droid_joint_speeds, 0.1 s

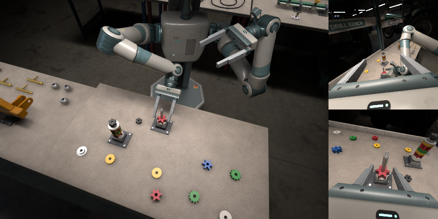R joints 120 22 -122 130 -126 89 130, 632 -154 91, 77 -27 -58, -32 -95 1, 71. L joints 77 17 -7 119 -95 96 18, 526 51 420, 34 -90 -26, -93 -36 1, 128. Torso joints 446. Base. Camera 1107 -150 872, -56 1 -83, 2 100 0

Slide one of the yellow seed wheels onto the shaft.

[0.21, 0.04, 0.15, 0.03, 0.26, 0.01, -0.14, 0.44, 0.00, 0.00, 0.00, 0.01, 0.00, 0.00, 0.00, 0.00, 0.001, 0.000, 0.000, 0.00]
